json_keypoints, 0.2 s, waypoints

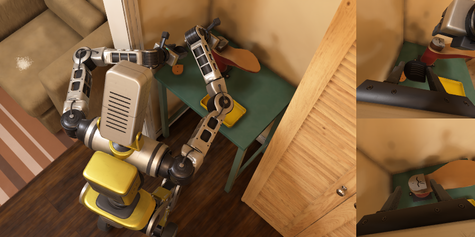R 674 -99 1015, 66 -23 -72, -32 -95 0, 73. L 559 26 999, 78 -22 -59, -28 -96 0, 56. Base. Camera -377 -416 2399, 41 19 -89, 42 -91 -1
{"right": {"points": [594.7, -71.5, 1101.2, 688.8, -54.5, 1015.1, 659.0, -142.6, 1015.4]}, "left": {"points": [466.2, 52.9, 1069.3, 548.9, -10.7, 998.8, 569.9, 62.5, 998.5]}, "base": [0.0, 0.0, 0.000]}

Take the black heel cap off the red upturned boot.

{"right": {"points": [600.1, -74.3, 1094.2, 694.2, -57.2, 1008.1, 664.5, -145.3, 1008.3]}, "left": {"points": [466.3, 52.7, 1069.2, 550.3, -6.1, 998.7, 568.5, 57.4, 998.5]}}
